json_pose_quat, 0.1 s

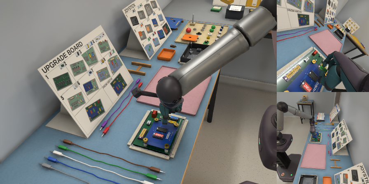R 481 156 62, 0 0 -100, 21 -98 0, 5, tips 18 33 107, 18 59 108, 7 45 63, -10 43 56, -22 42 51. Base. Camera 276 859 693, 33 -75 -57, -92 -39 -3
{"arm": {"position": [0.481, 0.156, 0.062], "rotation": [0.001, -0.994, -0.105, 0.000], "gripper": 0.005, "thumb": [0.018, 0.033, 0.107], "index": [0.018, 0.059, 0.108], "middle": [0.007, 0.045, 0.063], "ring": [-0.010, 0.043, 0.056], "little": [-0.022, 0.042, 0.051]}, "base": [0.000, 0.000, 0.000]}

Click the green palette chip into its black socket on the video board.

{"arm": {"position": [0.483, 0.180, 0.049], "rotation": [0.000, -0.999, -0.040, 0.000], "gripper": 0.000, "thumb": [0.018, 0.036, 0.105], "index": [0.019, 0.054, 0.106], "middle": [0.007, 0.044, 0.063], "ring": [-0.010, 0.044, 0.056], "little": [-0.021, 0.041, 0.052]}}
